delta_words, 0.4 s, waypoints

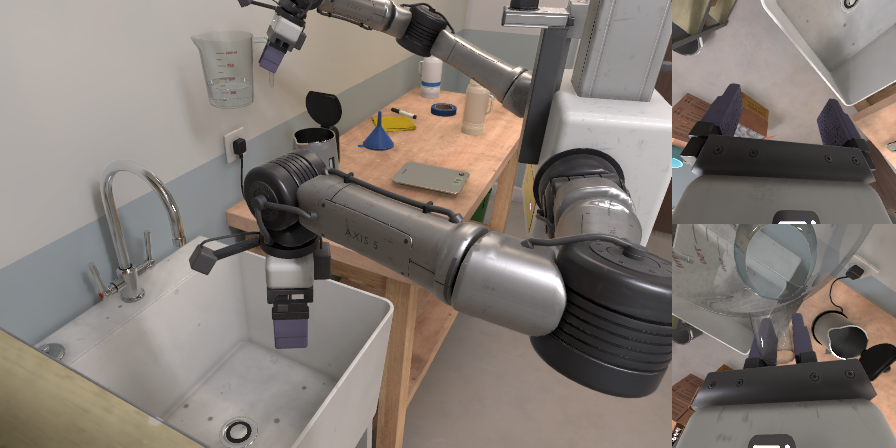R -151 271 1158, -48 88 -9, -19 0 98, 22. L -57 423 499, -3 100 2, -8 -3 100, 94. Base. Camera 1603, 0 51 86, 100 0 0

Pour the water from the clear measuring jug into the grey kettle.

R up 2 away 1 tipleft 1 close 22 L away 1 B524595509
